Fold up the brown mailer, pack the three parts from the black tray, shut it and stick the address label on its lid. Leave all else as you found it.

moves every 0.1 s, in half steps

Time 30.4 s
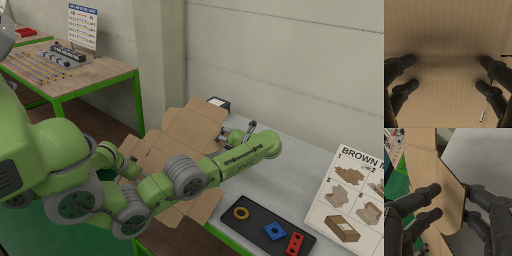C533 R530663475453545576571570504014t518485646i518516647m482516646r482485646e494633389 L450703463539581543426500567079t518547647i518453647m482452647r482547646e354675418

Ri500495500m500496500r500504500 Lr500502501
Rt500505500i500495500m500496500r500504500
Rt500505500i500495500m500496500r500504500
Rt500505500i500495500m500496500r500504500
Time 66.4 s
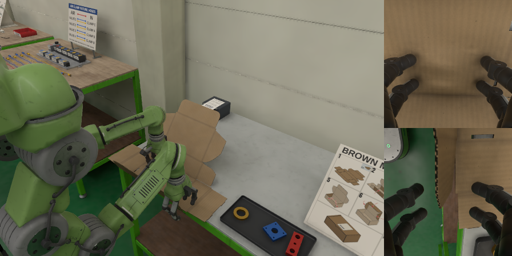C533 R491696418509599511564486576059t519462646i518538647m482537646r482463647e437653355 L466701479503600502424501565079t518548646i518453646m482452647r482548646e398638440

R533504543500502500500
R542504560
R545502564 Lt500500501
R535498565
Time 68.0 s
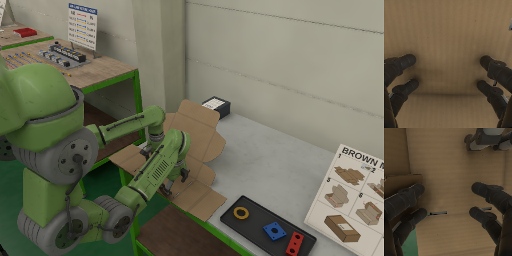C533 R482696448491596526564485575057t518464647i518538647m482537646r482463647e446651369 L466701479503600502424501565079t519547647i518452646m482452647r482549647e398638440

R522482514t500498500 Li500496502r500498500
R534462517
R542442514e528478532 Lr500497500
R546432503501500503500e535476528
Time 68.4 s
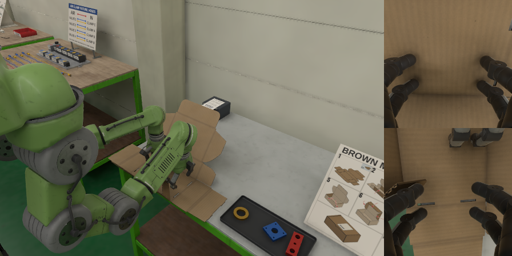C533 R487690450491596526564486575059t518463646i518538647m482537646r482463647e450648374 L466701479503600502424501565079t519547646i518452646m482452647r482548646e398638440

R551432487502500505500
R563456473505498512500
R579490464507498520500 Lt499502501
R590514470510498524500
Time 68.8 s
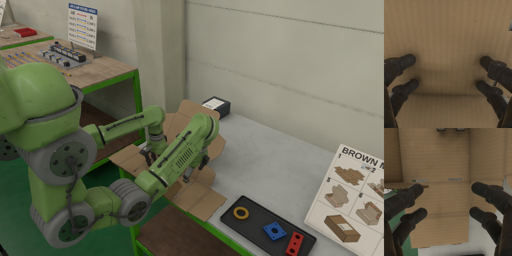C533 R501678444482594530565488575059t518462647i518538647m482537646r482463647e459642376 L466701479503600502424501565079t518547646i518452647m482452647r482547646e398638440

R592522482509498521500 Lr500498501
R584528514507498513500
R571530550
R553528561 Li500495501
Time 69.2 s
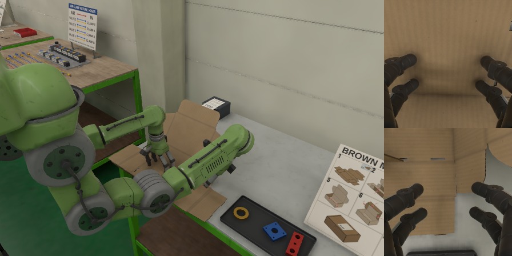C533 R518683446471589535565492576059t518462647i518538647m482537646r482463647e475638381 L466701479503600502424501565079t518548647i518453647m482452647r482547647e398638440

R539522553
R524514536 Lr500499500
hold
Li500495501r500500501
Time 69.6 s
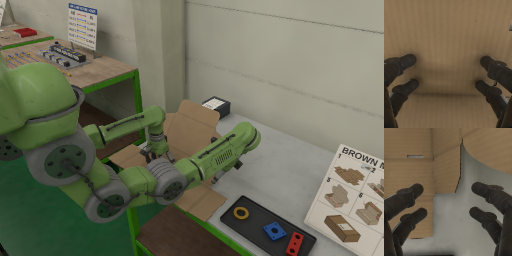C533 R524686453471589534565492576059t518462647i518538647m482537646r482463647e480635387 L466701479503600502424501565079t518548647i518453646m482452647r482546647e398638440

Lr500501500
hold
hold
R500504504
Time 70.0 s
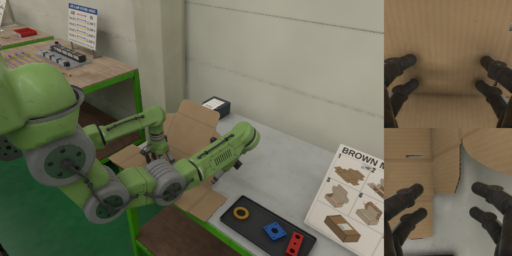C533 R524686453472590535565491576059t518462647i518538647m482537646r482463647e480636386 L466701479503600502424501565079t518548647i518453646m482452647r482547647e398638440

hold
R498504504 Li500494501
Lr500501500
Lr500502500
hold
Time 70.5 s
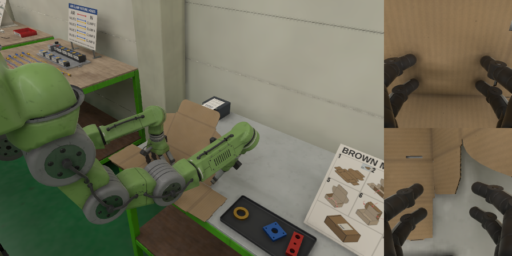C533 R524686453472590535565491576059t518462647i518538647m482537646r482463647e480636386 L466701479503600502424501565079t518548647i518453646m482452647r482547647e398638440

R501506503
R498520504496500498500 Li500494502
R493538505494500494500
R487554507491500491500
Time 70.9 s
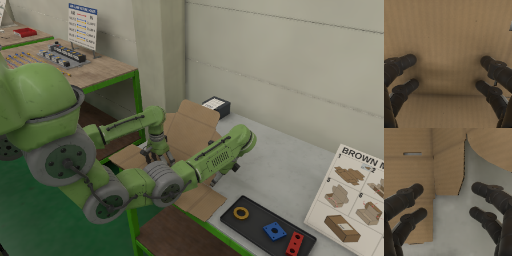C533 R523692453475591532565491576059t518462647i518538647m482537646r482463647e479637387 L466701479503600502424501565079t518548647i518453646m482452647r482547646e398638440

R480558498491500488500 Lr500503501
R469538478489500492500
R459516462491500495500e456534469 Li500493501
R454504454492500498500e456532464 Lr500503500
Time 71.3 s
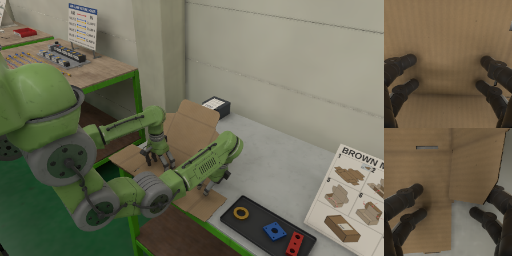C533 R515698447480594526564493576060t518462647i518539647m482537646r482463647e471644383 L466701479503600502424501565079t518548647i518453647m482452647r482547647e398638440

R451502457490500501500
R443500471486500501500 Lt500501500
R437498486485500499500i500498500
R435492506487500495500i500497500 Li500492501
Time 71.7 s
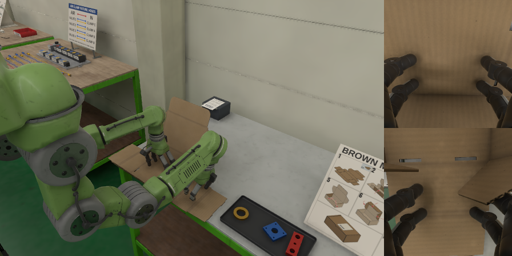C533 R503697441482597518565498576061t518462647i518540647m482537646r482463647e461647378 L466701479503600502424501565079t519548647i518453646m482452647r482547646e398638440

R436490524489500494500
R446494541i500497500 Lt499501500
R457502549497498501500i500497499
R471510553501498503500
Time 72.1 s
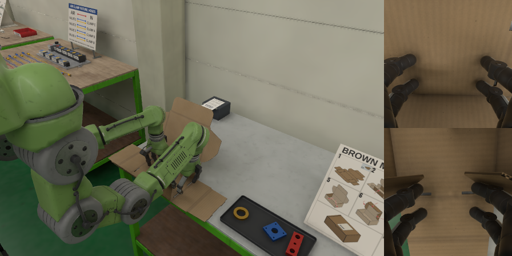C533 R492696449484598514565500576058t518462647i518536646m482537646r482463647e456647380 L466701479503600502424501565079t518548646i518453646m482452647r482547646e398638440

R485514549503500504500
R497518544503500504500 Lr500503501
R502518538503500504500i500501501 Lr500504501
R502512522
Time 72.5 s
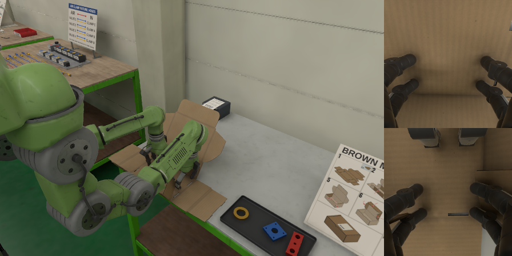C533 R490699458481597515565500576057t518462647i518535646m482537646r482463647e458646386 L466701479503600502424501565079t518548646i518452646m482452647r482547646e397638440

R502500505i500502501
R499484490
R496468477i500502500 Lt500501501
R497448469i500502500 Li500492502
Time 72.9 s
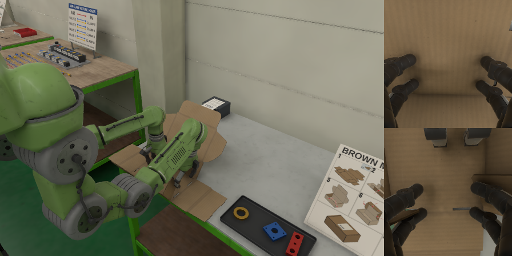C533 R490694454482597516565499576058t518462647i518537647m482537646r482463647e457645384 L466701479503600502424501565079t518548646i518452646m482452647r482547647e397638440

R505432466i500502500
R519422469501500503500
R537426470504500509500 Lr500504500
R563448464513500521500e542472489 Li500492501
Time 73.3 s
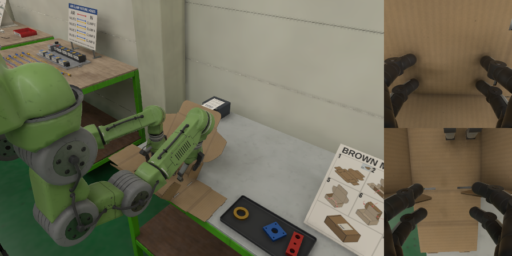C533 R494678447478595520565499576060t518462647i518538647m482537646r482463647e458639380 L466701479504600502424501565079t518547647i518452647m482452647r482547647e398638440

R578472458520500529500e558484486
R571486462520500527500e553486486
R551492473514500519500e540486490 Lr500504500
R526498489509500509500e521492495
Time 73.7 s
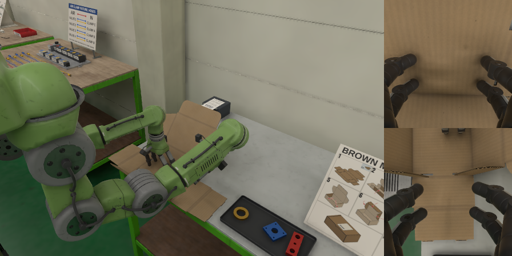C533 R507674439462587532565500576060t518462647i518538647m482537646r482463647e468636377 L466701479503600502424501565079t519548647i518453647m482452647r482548647e397638440

Re505496498
R500500504
R500500504498500499500 Li500491500
R501502503 Lr500503500
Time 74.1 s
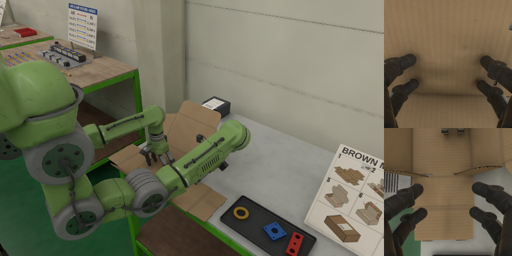C533 R507674439462587533565500576060t518462647i518538647m482537646r482463647e469635377 L466701479503600502424501565079t519547647i518452647m482452647r482548647e398637440

Rt500499500i500501500m500502500r500498500
Rt500486501i500513501m500514501r500486501
Rt500464498i500535498m500537498r500465498 Li500492501r500502500
Rt500449488i500554487m500554487r500446487
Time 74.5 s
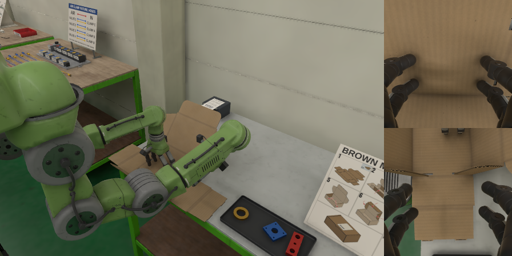C533 R507674439462587533565500576087t518448648i518550648m482551648r482450648e469635377 L466701479503600502424501565079t519547647i518452646m482452647r482548647e398637440

Rt500453481i500551481m500551481r500449481 Lt499502500
Rt500470483i500534483m500533483r500466483
Rt500486490
Rt500491493i500505496
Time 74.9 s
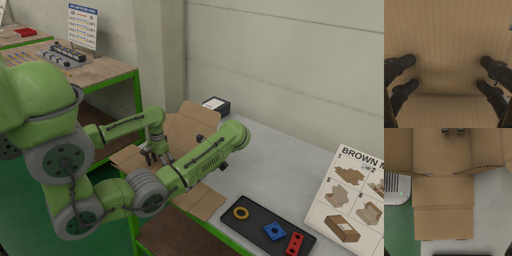C533 R507674439462587533565500576126t518401631i518602629m482601629r482399630e469635377 L466701479503600502424501565079t518548646i518452646m482452647r482549646e398637440

Rt500497496 Lr500501500
Rt500498497
Rt500500499
R503508504501498503500
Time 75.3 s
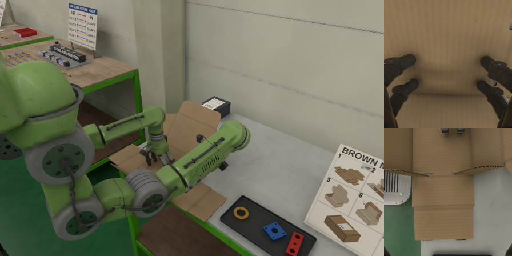C533 R507674439462586533565500576126t518399627i518602629m482602629r482398629e469635377 L466701479503600502424501565079t518547646i518452646m482452647r482548646e398637440

R510526503502494508500 Lt499502501
R518548501506492515500
R523570499510488519500 Lr500500501
R523582504513484523500
